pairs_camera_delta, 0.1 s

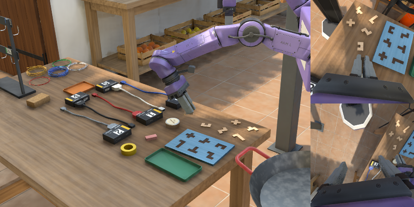R 293 -304 1671, 6 89 45, -17 45 -87, 94. L 131 20 1580, 53 83 17, -44 44 -78, 11. Camera 809, -6 -89 -45

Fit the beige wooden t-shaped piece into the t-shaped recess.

R: position x=+0 y=+0 z=+0 | L: position x=+1 y=+10 z=-27 rotation rx=-0.8 ry=-9.6 rz=-6.5 grip=-4
